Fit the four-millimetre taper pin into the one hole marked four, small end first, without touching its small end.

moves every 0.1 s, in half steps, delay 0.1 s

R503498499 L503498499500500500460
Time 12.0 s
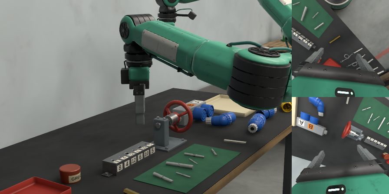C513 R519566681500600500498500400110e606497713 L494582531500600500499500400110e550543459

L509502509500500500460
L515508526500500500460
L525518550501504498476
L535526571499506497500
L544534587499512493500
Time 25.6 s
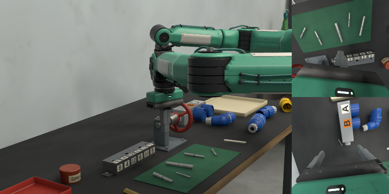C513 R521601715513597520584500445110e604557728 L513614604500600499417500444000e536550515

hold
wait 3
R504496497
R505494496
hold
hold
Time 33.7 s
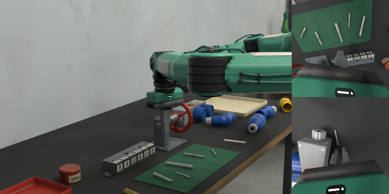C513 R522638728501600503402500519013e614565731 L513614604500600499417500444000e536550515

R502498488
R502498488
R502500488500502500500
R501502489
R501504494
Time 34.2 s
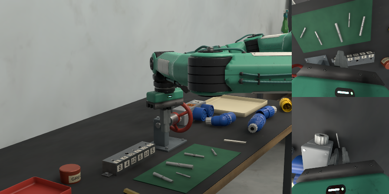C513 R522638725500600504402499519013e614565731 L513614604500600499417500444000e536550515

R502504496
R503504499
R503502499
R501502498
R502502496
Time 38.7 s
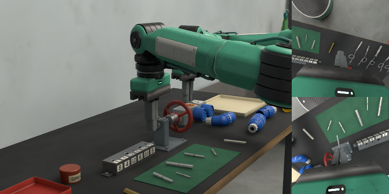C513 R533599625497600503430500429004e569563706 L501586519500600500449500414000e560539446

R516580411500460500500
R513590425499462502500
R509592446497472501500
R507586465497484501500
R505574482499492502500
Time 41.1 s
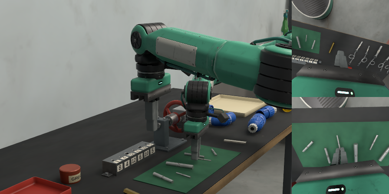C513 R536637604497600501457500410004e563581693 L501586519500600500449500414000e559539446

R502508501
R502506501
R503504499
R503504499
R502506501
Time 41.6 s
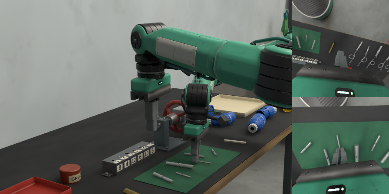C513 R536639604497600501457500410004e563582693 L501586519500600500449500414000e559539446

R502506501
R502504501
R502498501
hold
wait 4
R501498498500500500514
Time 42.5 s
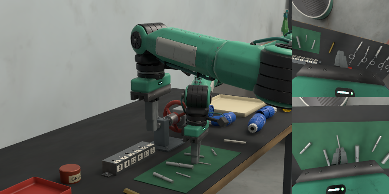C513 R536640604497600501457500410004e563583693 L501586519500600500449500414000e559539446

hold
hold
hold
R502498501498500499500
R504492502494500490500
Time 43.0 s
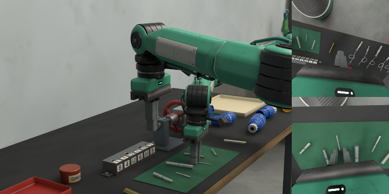C513 R536640604497600501457500410018e563583693 L501586519500600500449500414000e559539446

R504486500489500478500
R505484498483500464500
R505486498479500455500
R504488497476500448500
R504490497476498448500
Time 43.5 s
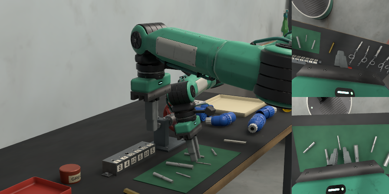C513 R537637603526596488457500410018e564583694 L501586519500600500449500414000e559539446

R505492498476498448500
R505492498477500449500
R505496498479500455500
R503498499481500460500
R503498499484500466500
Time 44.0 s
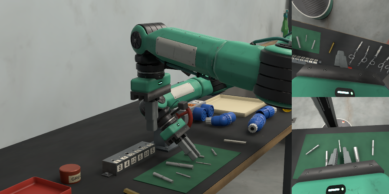C513 R538636603567567468458500409018e564592688 L501586519500600500449500414000e559539446

R503498499487500473500
R502498501500500500500
R499498502
hold
hold
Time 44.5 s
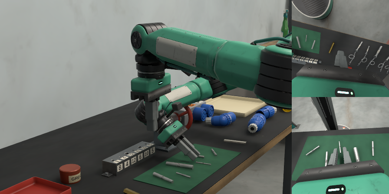C513 R538636603569565467457500410018e564592688 L501586519500600500449500414000e559539446

hold
R502498501499500497500
R504498502494500486500
R504500500488500476500
R507512499492500477500
R493500505498500499500 L494502506
hold
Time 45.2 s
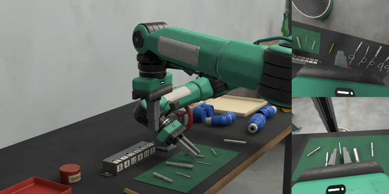C513 R538634603572560465457499410018e564593687 L502586518500600501449501414000e559539447

hold
R497502505
hold
R495502504e497492501
Re488468505 L498500504
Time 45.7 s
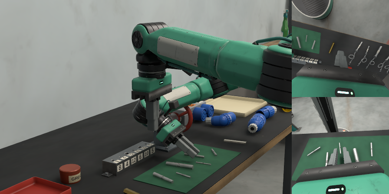C513 R538634603572560465457499410018e564593687 L502586518500600501449500414000e559539447

R500502504e481446510
Re476436510 L506496501
R507494499e474436502
R504494500e476436498
R502498501e476438494 L502498501
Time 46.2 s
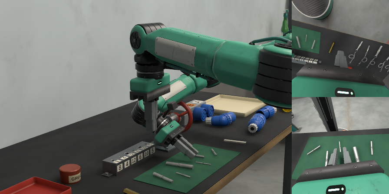C513 R537634603572559465457499410018e559580689 L501586519500600500448500414000e559539446

Re476440489
Re476440485
Re476438481
Re477440476
Re479444475
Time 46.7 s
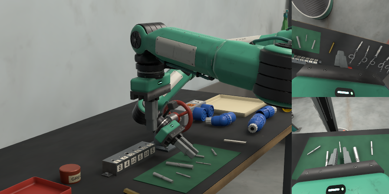C513 R537634603572560465457499410018e552560686 L501586519500600500448500414000e559539446

Re487464482
hold
hold
hold
hold
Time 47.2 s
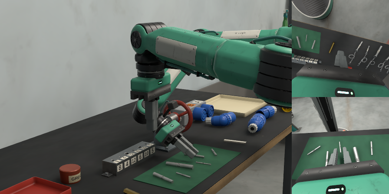C513 R537634603572560465457499410018e551555684 L501586519500600500449500414000e559539446

R507502499504502505500
R513506498506502510500e503498506
R514508499508500511500e503506506
R513508498506500510500e505510507
R508506498e503510504
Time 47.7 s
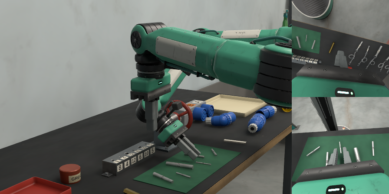C513 R539635603569565467457500410018e552554685 L501586519500600500449500414000e559539446

R505506498
L503500499
hold
hold
hold
R502500501
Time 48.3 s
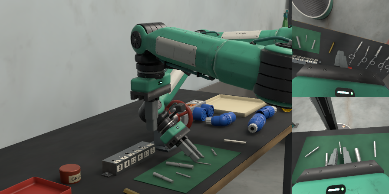C513 R540637603567567468457500410018e552555686 L501586519500600500449500414000e559539446

R504504500502498501500
R504506500
R503506499
R503506499
R504504500
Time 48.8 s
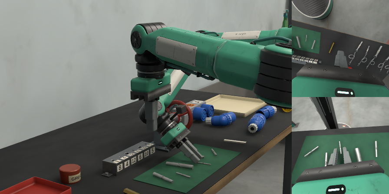C513 R540638602567567469457501409018e552556685 L501586519500600500449500414000e559539446

R504504500
R504504500
R502498501
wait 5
R502498501500500500492
hold
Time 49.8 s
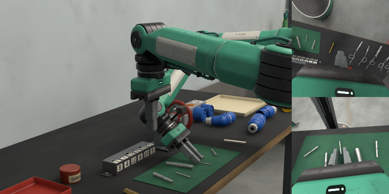C513 R540639603567567469457501409018e552556686 L501586519500600500449500414000e559539446

R502500501500500500494
R502500501500500500496
hold
R503500499500500500497
hold
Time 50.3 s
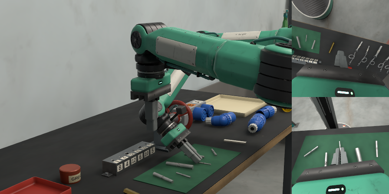C513 R540639603567567469457501409004e552556686 L501586519500600500449500414000e559539446

hold
hold
hold
R500480500501500503500
R493460501502500505500
R480440499506500514500
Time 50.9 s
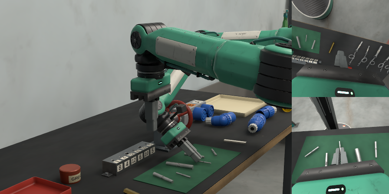C513 R539635602566568469457500410004e552554686 L501586519500600500449500414000e559539446

R469430499513500527500e497434496
R454430498519500537500e499416493
R443436497519500544500e497412480
R433442494521498545500e496420473
R426448494523498546500e494430465
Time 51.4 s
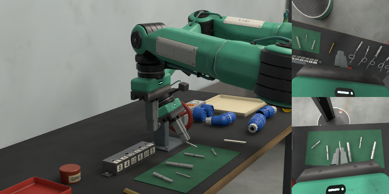C513 R526618602539590482458500409004e552533684 L501586519500600500449500414000e559539446

R420458493522500548500e493436458
R417464494522500548500e493440453
R415470493522500548500e492446448
R413476492522500548500
R416484491522500548500
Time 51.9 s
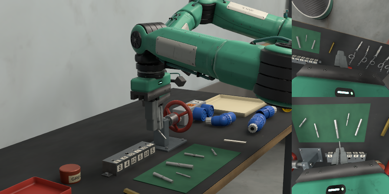C513 R505610600502600500458500409004e551520675 L501586519500600500449500414000e559539446

R421490491522498548500
R427498493522498548500e484494446
R433504494522500548500e482510454
R448510495519500544500e479530464
R460512494518500539500e479536471
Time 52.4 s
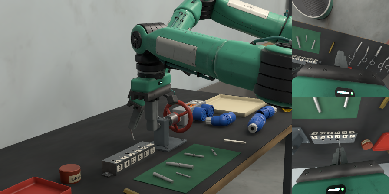C513 R484609597457588521458501409004e547516659 L501586519500600500449500414000e559539446

R472516494514500533500e481540476
R477516497511500526500e483542482
R483522498507500517500e486538488
R488522501502500510500
R496514503
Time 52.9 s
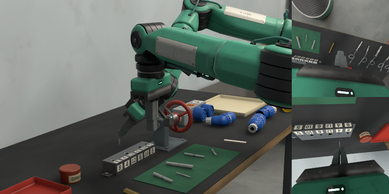C513 R478613596441576528458500409004e544524655 L501586519500600500449500414000e559539446

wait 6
R502498501
hold
hold
R504506500502500501500
R505514498
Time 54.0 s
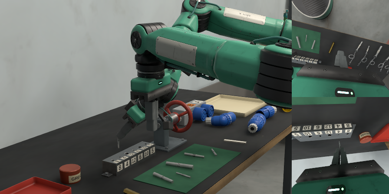C513 R477615596440575527458499409004e543525655 L501586519500600500449500414000e559539446

R506518497
R505516498
R504512500
R503510499
R503508499
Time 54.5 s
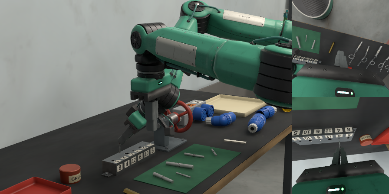C513 R478619595440575528458500409004e542528653 L501586519500600500449500414000e559539446

R502506501
hold
hold
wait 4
R503502504
R503504504
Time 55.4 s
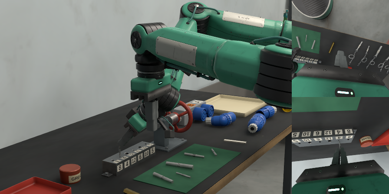C513 R478620595440575528458500409004e542529653 L501586519500600500449500414000e559539446

hold
R499502502
hold
R501502503
R502502501
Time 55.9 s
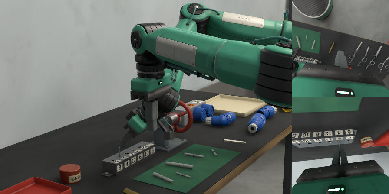C513 R478622595440575528458500409004e542530653 L501586519500600500449500414000e559539446

R504504502e498514504
Re498514504
hold
hold
R502504501
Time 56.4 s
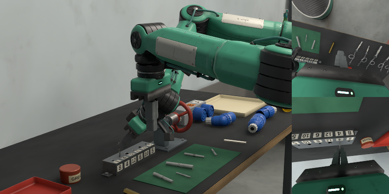C513 R478623595440575528458500409004e541531654 L501586519500600500449500414000e559539446

R502512501
R502516501
R502514501
R502512501
R502514501
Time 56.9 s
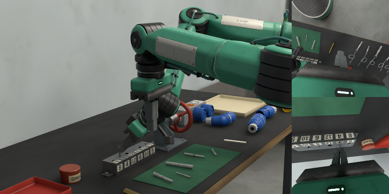C513 R478626595440575528458500409004e541534653 L501586519500600500449500414000e559539446

R502514501
R502512501
R504506502
hold
hold
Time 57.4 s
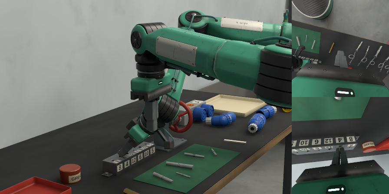C513 R478629595440575528458500409004e540536653 L501586519500600500449500414000e559539446

hold
R502498501500500500510
hold
hold
hold
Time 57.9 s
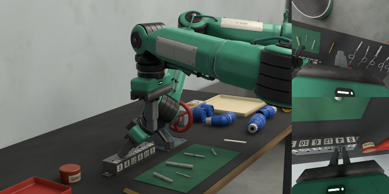C513 R478629595440575528458500409014e540536653 L501586519500600500449500414000e559539446

hold
R502488501
R502478501
R497474505497500494500
R492478507495500488494e504486509
R487486507493500487500
R490496506493500487497
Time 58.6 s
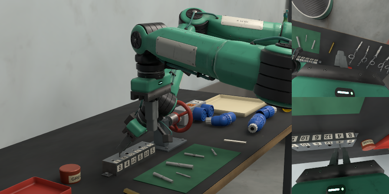C513 R476625596444578526458500409006e541533655 L501586519500600500449500414000e559539446

R494502506494500490500
R498504504
R502508501
R503510499
R503512499
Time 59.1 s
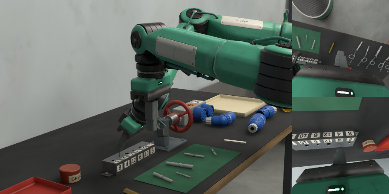C513 R475625597448582523458499409000e541534656 L501586519500600500449500414000e559539446

R502516501
R502518501
R502520501
hold
hold
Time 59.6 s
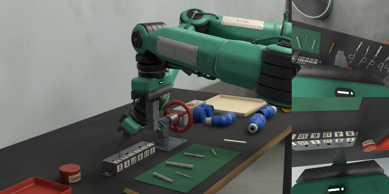C513 R475626597447582524458499409000e541535656 L502586519500600500449500414000e559539446

R502506501
R502496501499500497513
R502494501
hold
hold
R504498500
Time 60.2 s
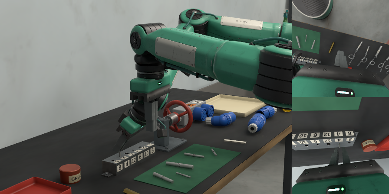C513 R475625597448582524458500409013e541535657 L501586519500600500449500414000e559539446

R504504502
R502512501
R502512501e498506492
R502508501
hold
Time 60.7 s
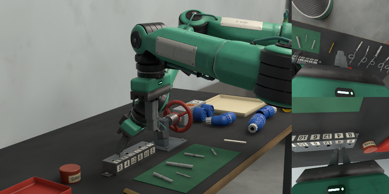C513 R475628597448582524458500409013e541535656 L501586519500600500449500414000e559539446

hold
R502498501500500500495
hold
R502498501500500500497
hold
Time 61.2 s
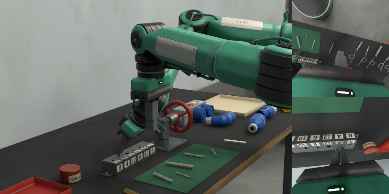C513 R475628597449582524458500409004e541535656 L501586519500600500448500414000e559539446

hold
R502496501
R502492501
hold
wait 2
R502494501499500502540
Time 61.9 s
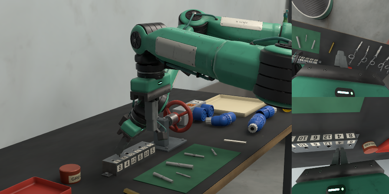C513 R475628597449583524458500409004e541535656 L501586519500600500449500414000e560539446

R502496501499500502540
R504498500500500500539
R504490500
R510462498
R518436496e508462506
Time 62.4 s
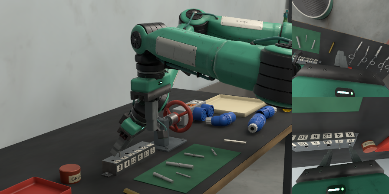C513 R476624596448582524458500409055e542533657 L501586519500600500449501414000e559539446

R525424491e511454506
R525424491e512456504
R520440493
R514458496
R507480499
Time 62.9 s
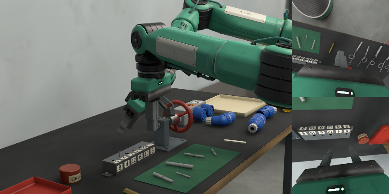C513 R481607594448582523458499409055e545523659 L501586519500600500449501414000e559539446

hold
hold
hold
hold
hold
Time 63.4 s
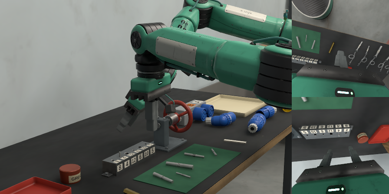C513 R481607594449582524458500409055e545522659 L501586519500600500449500414000e559539446

hold
hold
hold
hold
hold
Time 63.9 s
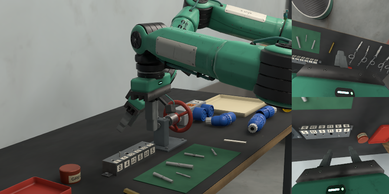C513 R481607594449582524458500409055e545522659 L501586519500600500449500414000e559539446

done
